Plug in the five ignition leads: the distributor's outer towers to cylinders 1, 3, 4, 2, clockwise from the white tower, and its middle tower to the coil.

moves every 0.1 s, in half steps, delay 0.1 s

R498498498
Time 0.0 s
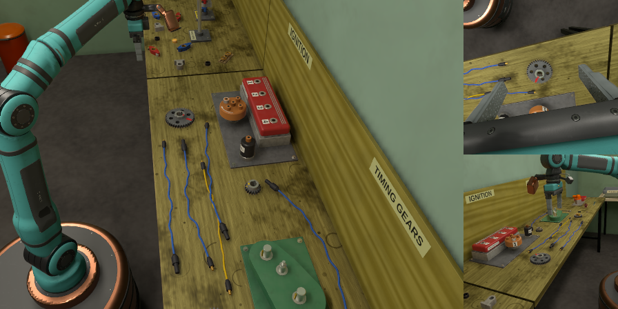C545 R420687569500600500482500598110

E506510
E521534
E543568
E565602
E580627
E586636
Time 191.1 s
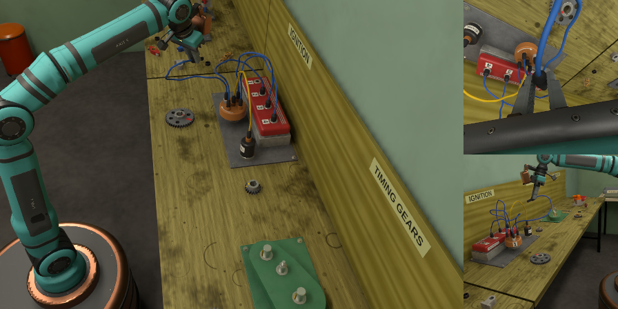C545 R471679545520594528418501557019

R485502541486456508500
R489506539485458505500
R489506535485462506500
R490508527487470505500
R493504519490478503500
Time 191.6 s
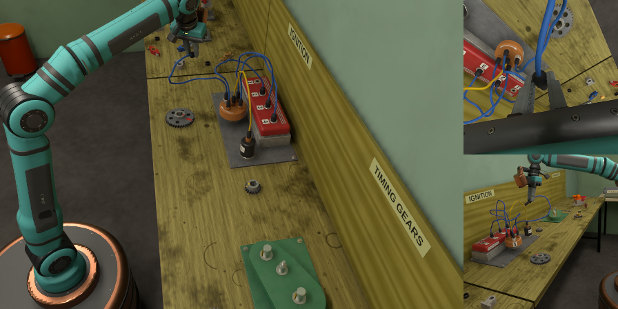C545 R469680555507597522404501528019

R496502509494488501500
hold
R498498498
hold
hold
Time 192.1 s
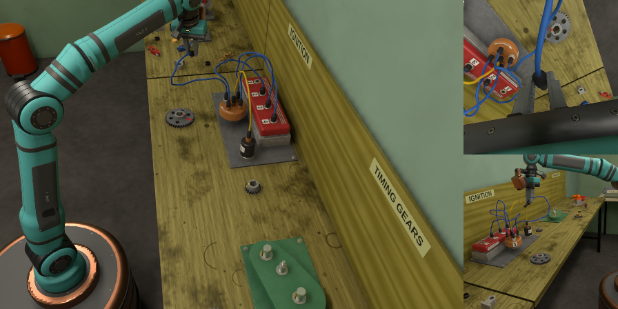C545 R468681557503598518402500518019

R497500505496494501500
R496504511492486501500
R494512523486476502500
R493518531482468501500
R492520539480462500500
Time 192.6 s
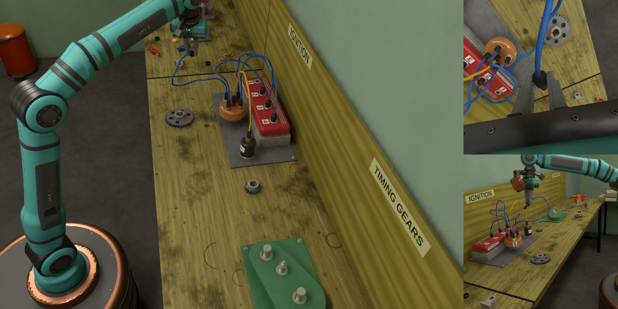C545 R468683560501599513400500509019

R495524542478460499500
R498524546476460500500
R503526546474460499500
R508526549474460495500
R514526549475460493500
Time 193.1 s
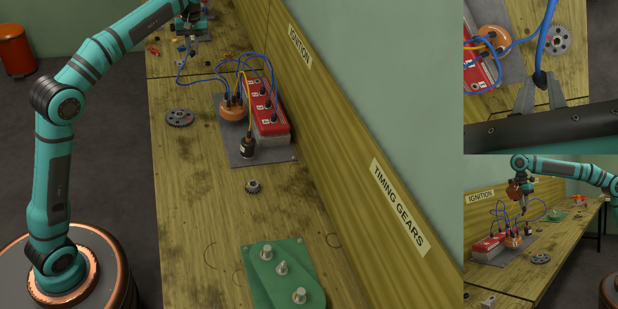C545 R468688570500600496402500479019

R521526550473462491500
R530526553474462490500
R539528555473464488500
R548530556473464486500
R557530556472464484500
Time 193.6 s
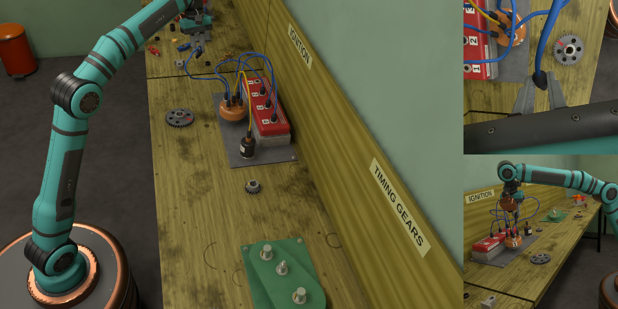C545 R474695582511597478412499452019

R569532556473464482500
R585532557474466478500
R600534553475468477500
R613534548473470476500
R621534541474472475500
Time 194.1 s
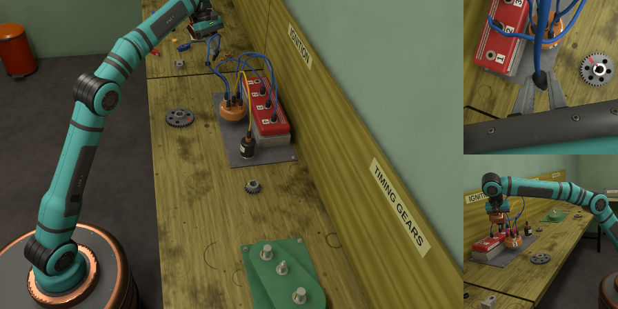C545 R491703595532588465427499432019

R628532535474474472500
R627532529477474472500
R622536521479476473500
R613542511483476475500
R596552498488480481500
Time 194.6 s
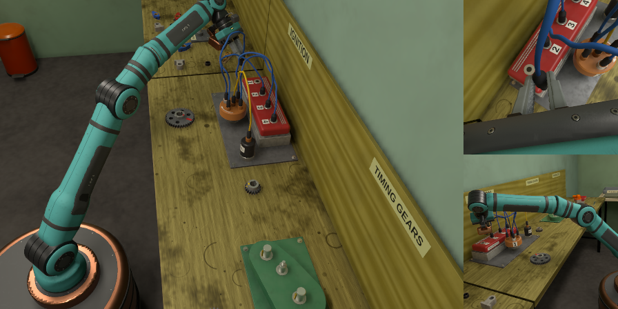C545 R518711602554573458441498419019

R577556487492482486500
R554552481497486492500
R537540479500490496500
R517522485
R505508493
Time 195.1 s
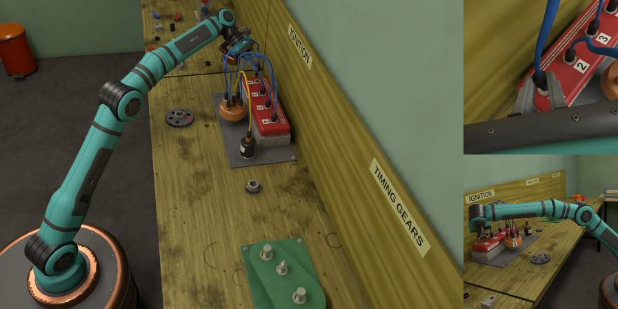C545 R533722600564566461450498413019

hold
hold
hold
R499506498499500498500
R499514498
R500524500496498498500
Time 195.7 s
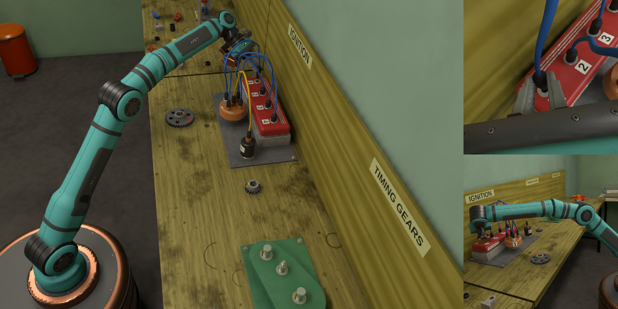C545 R533724600565566462450498413019

R499526498
R497528499
R496526497
R498528497503500501500
R500526496504500503500
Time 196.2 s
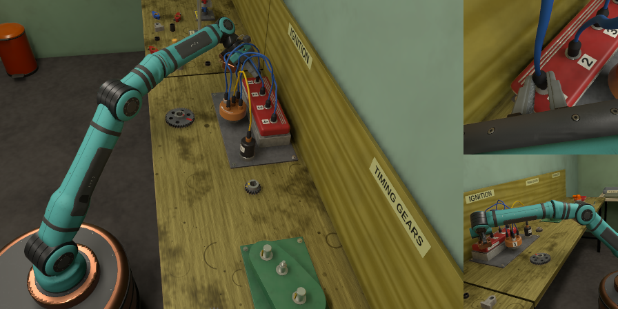C545 R533730600566565461451497413019

R501522497503500505500
hold
R501510497
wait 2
R501518497
R503528496503502505500
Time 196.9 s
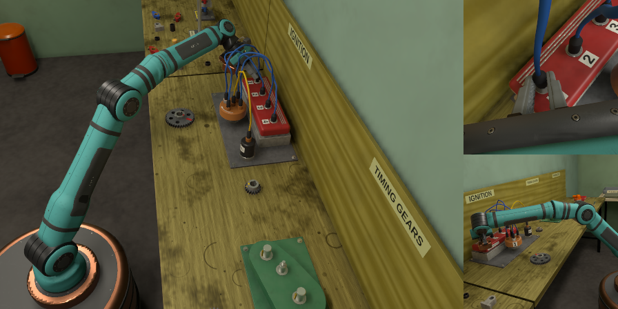C545 R533732600565565462451498413019

R503536496
R504544495503500510500
R506552494503500510500
R506558494502500512500
R505548493
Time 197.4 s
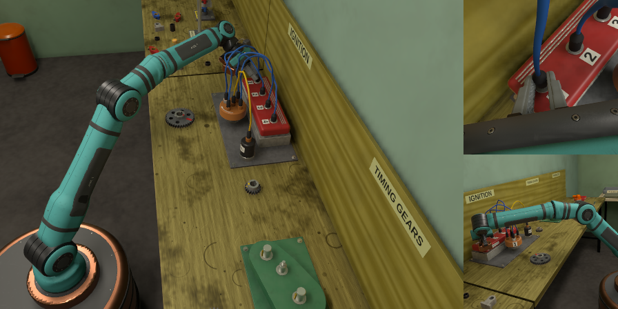C545 R533734600565566463451499413019

hold
hold
R504528495500502509500
R503514496498502505500
R501502497497502502500
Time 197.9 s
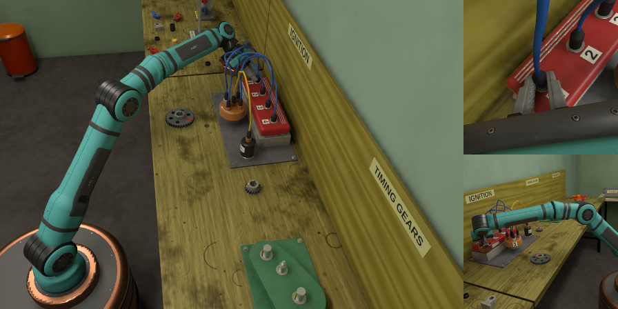C545 R533735600565566463451499413019

R498492497497500499500
R498490497
hold
hold
R500490496499500498516
hold
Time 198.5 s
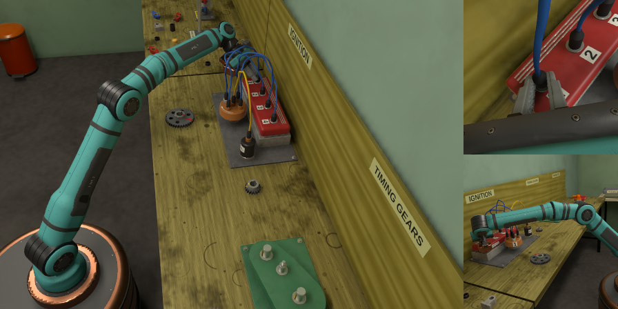C545 R533735600565566461451498413019

hold
hold
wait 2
R489494501502500503500
R475490512504500507500
R453486527508500514500
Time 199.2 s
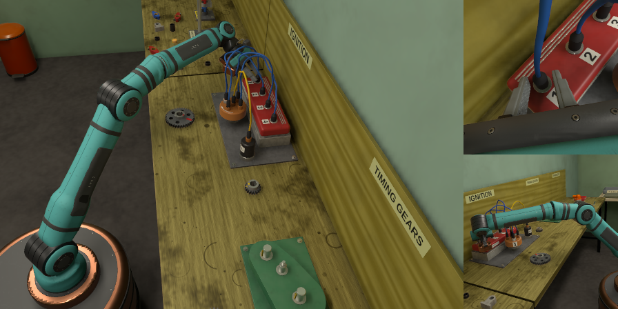C545 R533734600565565461451498413035

R435484544513502518500
R425488559515506522500
R420496573514512520500
R414502580510516517500
R404502577506516510500
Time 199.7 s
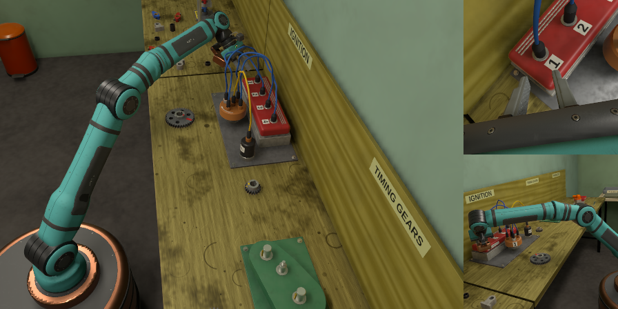C545 R520732610555576465448498414035

R396498559504516502500
R385492541498514494500
R386492529495512489500
R391492521493510488500
R407492516494508489500
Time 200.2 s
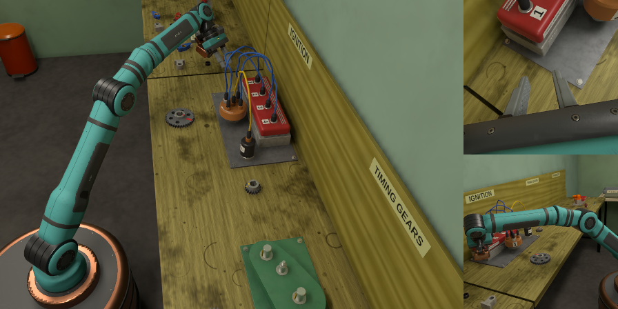C545 R498732623550577460439499421035

R429492510497506492500
R457496504
R480496501499502498500
R493496498
hold
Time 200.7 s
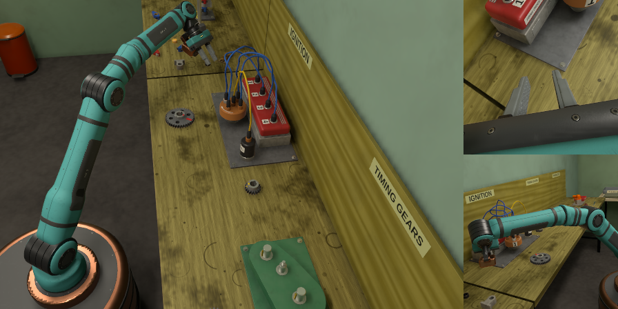C545 R484732626553573456436500423035

hold
hold
hold
hold
hold
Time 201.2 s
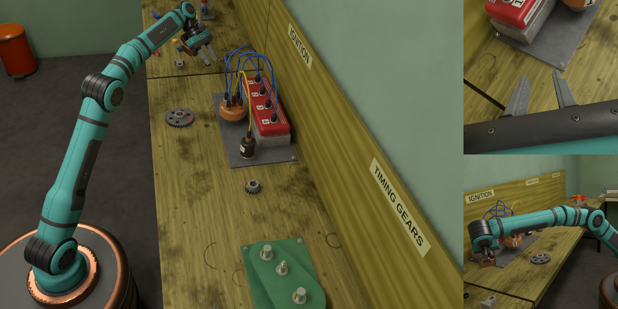C545 R484732626553573456436500423035

hold
hold
hold
hold
hold
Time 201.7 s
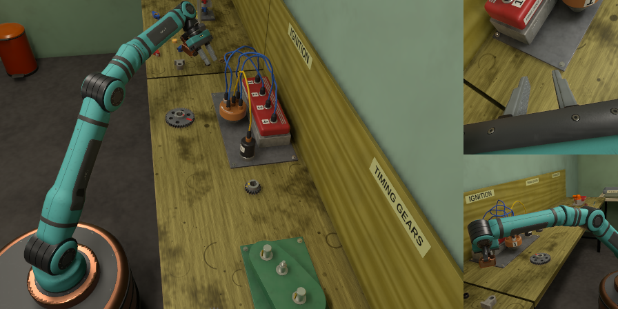C545 R484732626553573456436500423035

done
